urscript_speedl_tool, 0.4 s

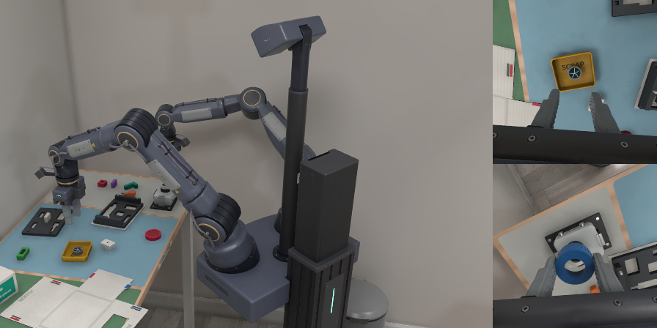R -264 962 1818, 0 100 0, -49 0 -87, 47. L -517 946 1474, 0 100 0, 25 0 97, 40. Base. Camera 1089, 1 45 89, 100 -3 0

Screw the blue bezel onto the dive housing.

speedl(in_tool([-0.034, -0.002, 0.080, 0.00, 0.00, -0.02]), a=5) # right
rq_move(174) # right
speedl(in_tool([0.001, 0.000, 0.001, 0.00, 0.00, 0.00]), a=5) # left
rq_move(162) # left
set_base([0.000, 0.000, 0.000])
